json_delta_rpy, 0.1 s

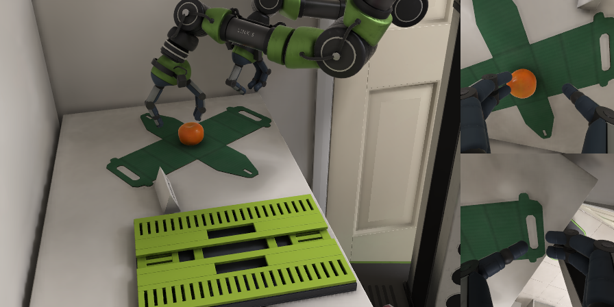R 423 -151 62, 0 0 -100, -70 -71 0, 22, tips 0 -20 129, 12 19 130, -12 19 130. L 583 41 89, -6 5 -100, 93 37 -4, 74, tips 0 45 144, 12 -44 145, -12 -47 146. Base. Camera 377 1189 686, 7 -85 -52, -100 -5 -4

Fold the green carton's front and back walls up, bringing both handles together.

{"right": {"position": {"x": -0.7, "y": 2.5, "z": -1.0}, "rotation": {"roll": 0.4, "pitch": 0.1, "yaw": -0.2}}, "left": {"position": {"x": 15.2, "y": 15.3, "z": -7.6}, "rotation": {"roll": -0.3, "pitch": -0.5, "yaw": 3.1}, "grip": 0.41, "thumb": {"thumb_x": 0.0, "thumb_y": -4.0, "thumb_z": -3.9}, "index": {"index_x": 0.0, "index_y": 4.3, "index_z": -3.7}, "middle": {"middle_x": 0.0, "middle_y": 4.6, "middle_z": -5.7}}}
